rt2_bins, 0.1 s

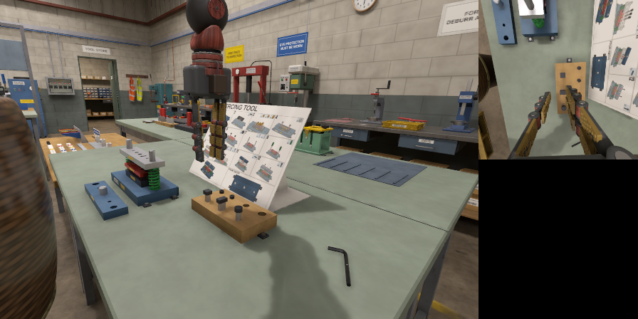R 465 -168 1051, 1 1 -100, 96 -27 0, 33. Base. Camera 57 -518 1178, 81 53 -26, 55 -83 2

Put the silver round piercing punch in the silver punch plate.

0 127 111 120 128 128 128 192 128 128 128
